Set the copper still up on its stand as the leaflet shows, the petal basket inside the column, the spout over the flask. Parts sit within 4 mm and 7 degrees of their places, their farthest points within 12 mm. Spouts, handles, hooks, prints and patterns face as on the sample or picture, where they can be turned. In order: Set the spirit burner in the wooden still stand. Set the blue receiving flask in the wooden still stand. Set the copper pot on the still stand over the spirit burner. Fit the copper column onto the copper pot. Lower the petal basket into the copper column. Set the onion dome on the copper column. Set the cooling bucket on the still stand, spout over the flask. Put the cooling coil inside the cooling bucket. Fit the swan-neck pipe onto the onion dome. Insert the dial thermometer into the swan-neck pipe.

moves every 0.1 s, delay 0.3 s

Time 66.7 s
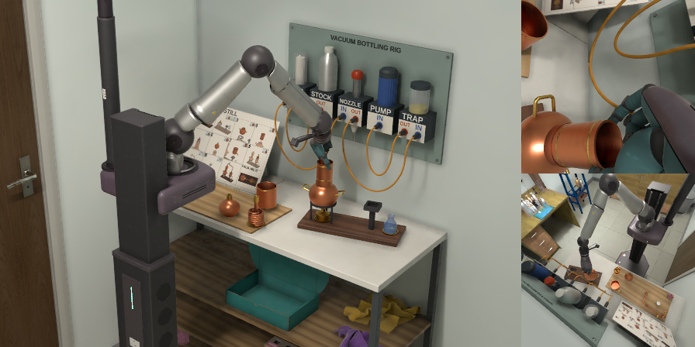C523 R559780912535593511471500596033t513513624i513578625m507545563r490543556l478542551e500670845

Rt499500500i500499500
Rt500498500i500502500
Rt500497500i500504500
Rt501491500i500510500m500499503r500499502l500499501
Rt502491500i501511500m500499506r500500504l501498505
Rt502495500i501506500m500500506r500499505l501499504
Ri501501500m500500506r500499503l501498504
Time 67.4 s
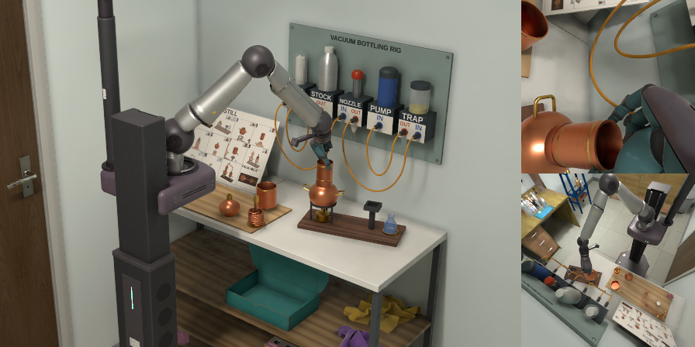C523 R559781912535593511471500596038t512510624i513581625m507545563r490543556l478542551e500670845

Rt501501500m500500505r500497504l500499504
Rm499500504l500500504
R499495499r500499503
R499486499m500500501r500500502e494494498
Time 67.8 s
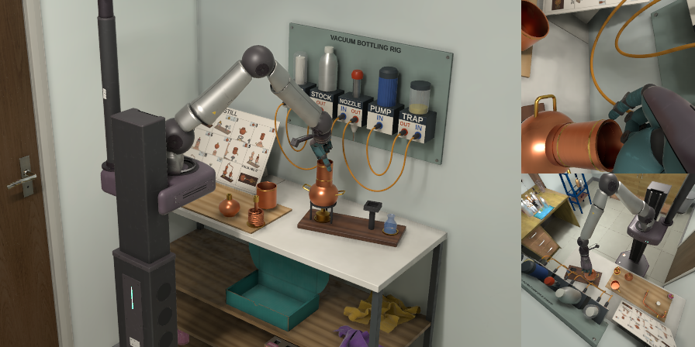C523 R559781911535593510471500596049t514502624i514590625m507544571r490542561l479539556e500670845

R494476501l501500501
R486468505500499500500r500500501
R471467510500497501500
R455473517500495502500
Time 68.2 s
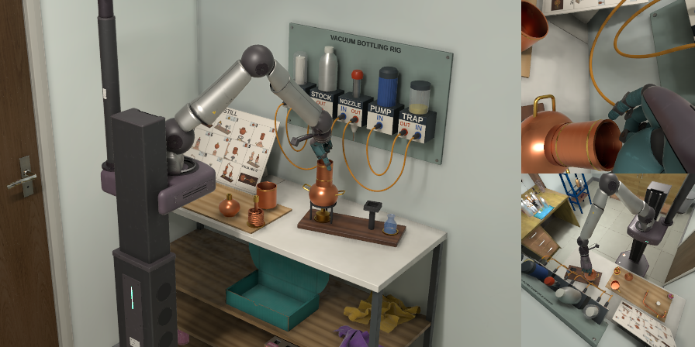C523 R559779911535593510471500596049t515503624i515590625m506544574r490540565l478539559e499669845

R442483521499494504500e473479506
R435492525499493504500e476483507
R433498526498492504500e480487507
R432502525498491505500
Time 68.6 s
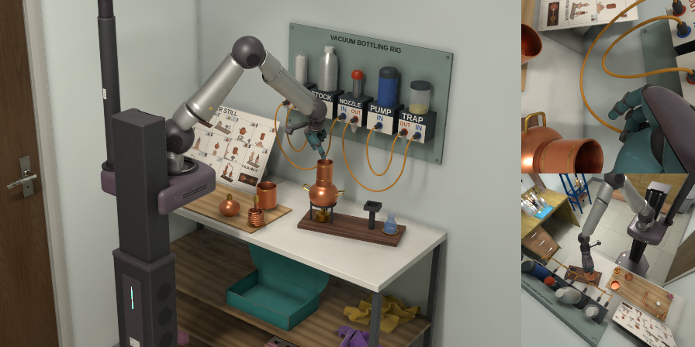C523 R550769915534593512468500595049t515503624i515590625m506544574r490540566l479539560e489660846

R432505525498491505500
R432507525499491505500
R432509525499491504500
R432510525498491504500e495499514
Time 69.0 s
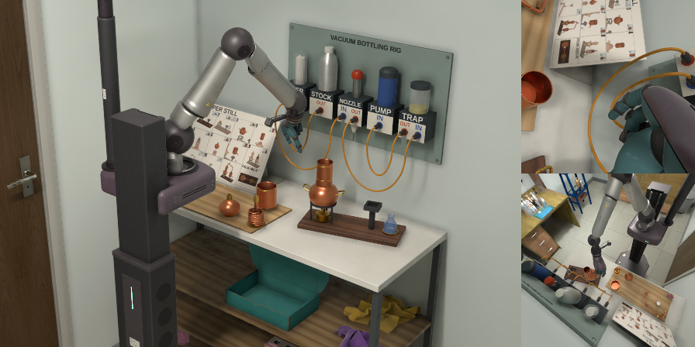C523 R528768924528595512460500591049t515503624i515590625m506544574r490540566l479539560e483656849

R432511525498491504500
R433511525498491504500
R433513525498491504500
R433513525498491505500e503506525
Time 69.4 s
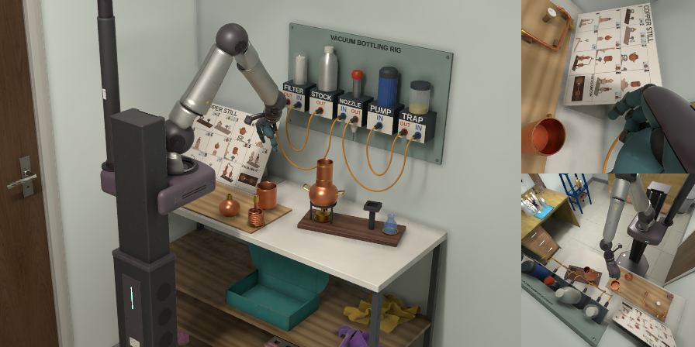C523 R505771933522597513450500587049t515503624i515590625m506544574r490540566l479539560e480655854

R434514525498491505500e504508528
R434514525498491504500e503510531
R434515525498491504500e500512535
R433515525497492504500e498513538
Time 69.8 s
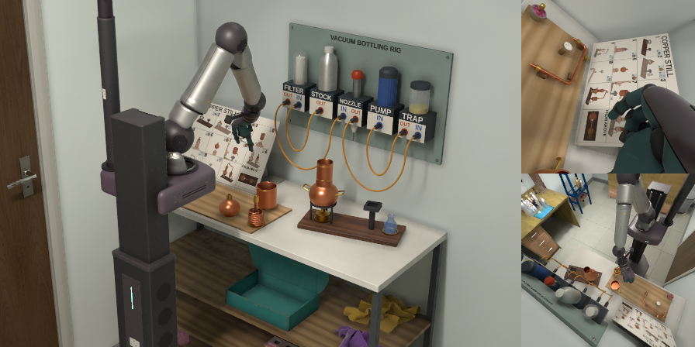C523 R483776942516598513442499581049t515503624i515590625m506544574r490540566l479539560e480657862

R434516525497492504500
R434516525497491504500
R434517525498491503500
R434518524498491503500
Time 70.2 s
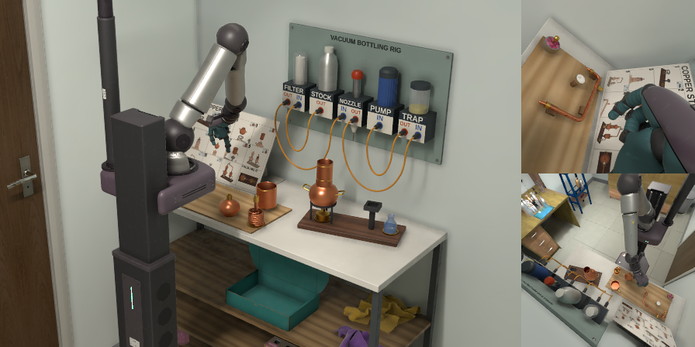C523 R461781951510599511434499575049t515503624i515590625m506544574r490540566l479539560e480661874

R434518524498491503500
R435519524497491504500e475522547
R436521524497491504500e472524546
R436523524497492503500e469527545
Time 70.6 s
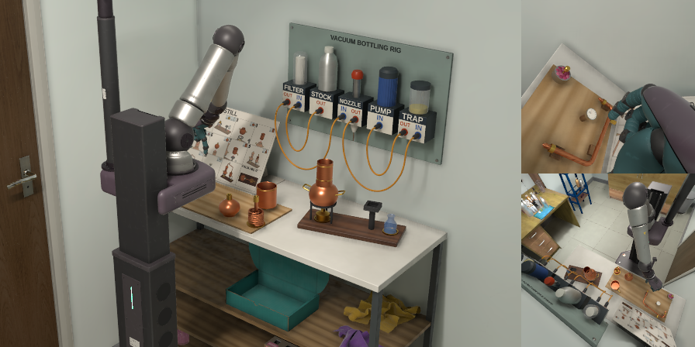C523 R441786959506599508428499569049t515503624i515590625m506544574r490540566l479539560e476665886

R437525523497492503500
R438528523497492503500
R443533521498493502500
R452538518499495502500
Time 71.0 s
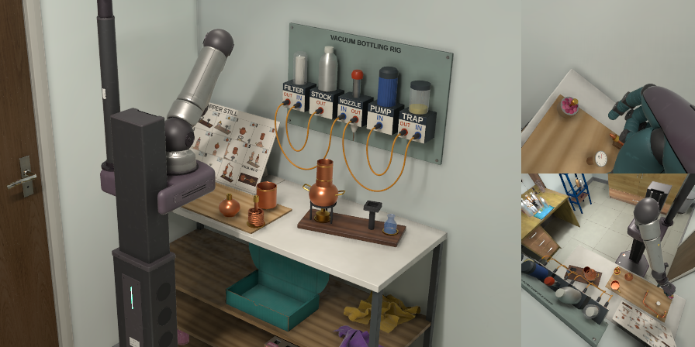C523 R420794967501600505421498561049t515503624i515590625m506544574r490540566l479539560e467672902

R466537512499497501500
R481532506
R492523501
hold
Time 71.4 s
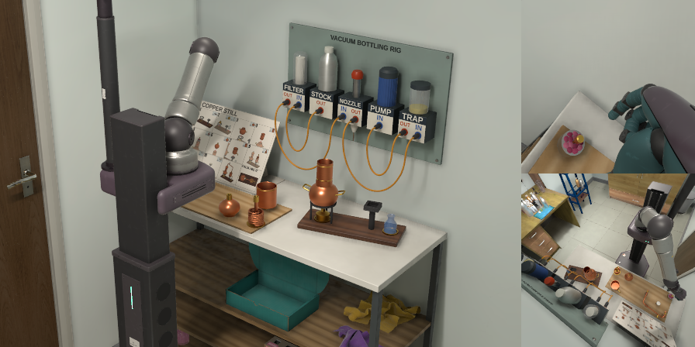C523 R399806975498600501416498554049t515503624i515590625m506544574r490540566l479539560e453687917

R500505499
hold
hold
hold
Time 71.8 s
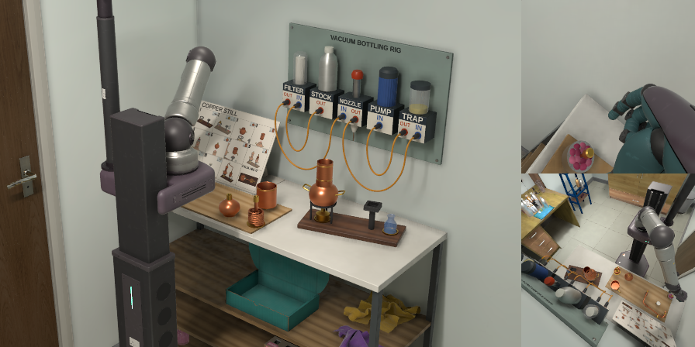C523 R396813976498600501416498554049t515503624i515590625m506544574r490540566l479539560e452692920

hold
hold
hold
R501499498
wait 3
R501504499t500508500i500493500e507508502
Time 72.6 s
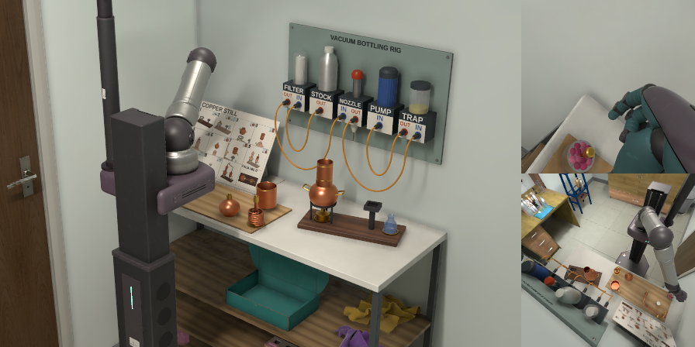C523 R396814976498600501416498554049t515503624i515590625m506544574r490540566l479539560e453692920

R502510501501501500500t500514500i500487500e510514504
R503518501t500513500i500488500e511521507
R503523501t500511500i500488500e509523508
R501522499t500509500i500489500e507523508
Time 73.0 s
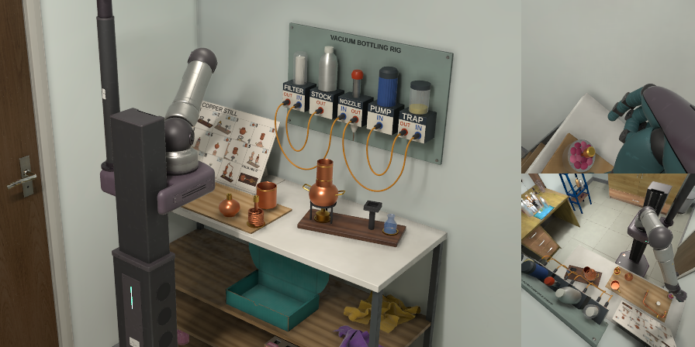C523 R396815976498600501416498554042t515507624i515586625m506544574r490540566l479539560e453693920

R500518499t500508500i500495500e505519506
R500511499t500498500e503513504
Rt501506499i502490498m500500499r500501499l500500499e501506502
Rt500503500i500498500m500500501r500501500l500499500
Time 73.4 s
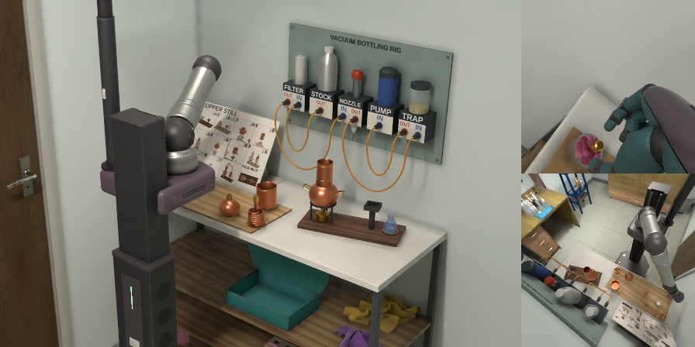C523 R396822977498600502416498555020t515522624i515570625m506544574r490540566l479539560e457700923

Rt501509498i501492498m500500499l500500499
Rt500500501i499503501m500500501r500500501l501500500
Rt501507499i501493499m500500499r500500499l500500499
R501499499t499501501i499499501m500500501r500500501l500500501
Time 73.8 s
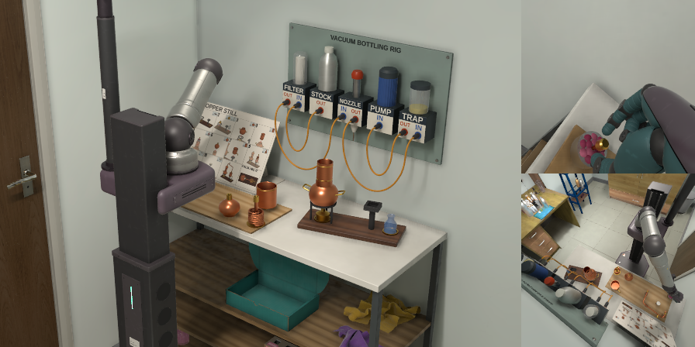C523 R396824977498600502416497555012t515527623i516565625m507544574r490541565l479539559e458703924

R501499500t500503501i500498501
Rt500501501i500498501r500500501
R501499500t500504500i501495500
Rt500505500i501494500
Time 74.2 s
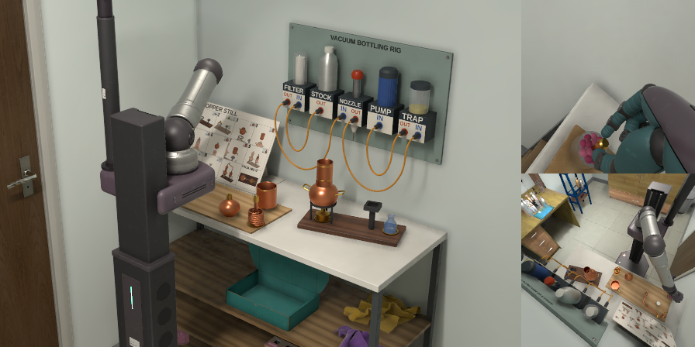C523 R396824977498600502416497555007t515531624i515562625m507544574r490540566l478539560e458703924

Rt499505500i500495500
Rt500503499i500496499l500500499
Rt501507497i501492497m500500498r500500498l501500498
Rt501511496i502489495m500500497r500500497l501500497
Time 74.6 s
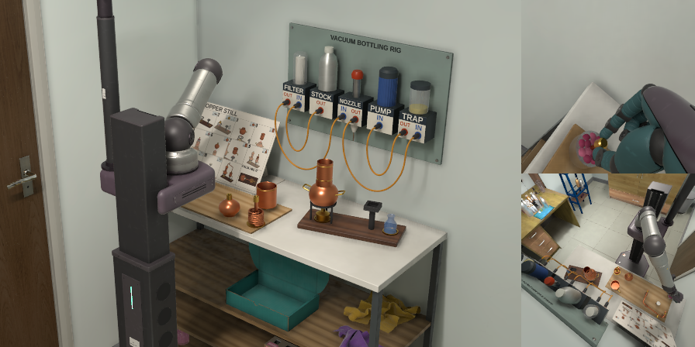C523 R397824978498600502416497555003t515533625i516559626m507544574r490540566l478539560e458703924

Rm500500497r500500497
Rt501513496i502489496m500500497r500500497l501500497
Rm500500497r500500497
R500494498m500500497r500500497l501500498
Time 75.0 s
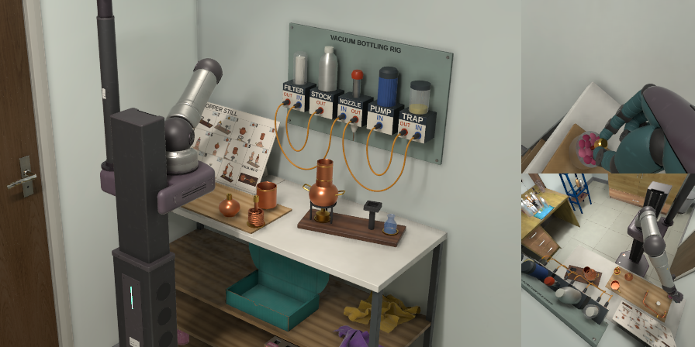C523 R397824978498600502416498555002t515534624i516557625m507544572r490540564l479539557e458703924

R500486498m500500497r500500497l500500498
R504474497
R510463495500501500500t502511497m500500497r500501497l500501498
R521455490500503500500
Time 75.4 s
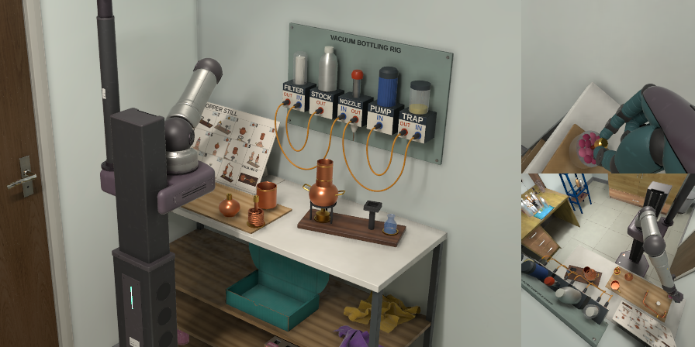C523 R397823978498600502416497555001t515534624i516558625m507544568r490540560l479539555e458702923

R535454485500505500500m500500497l500501498
R546457480500506500500
R553462477500507500500m500501498r499501499l500501499
R557466476500508500500e531467461
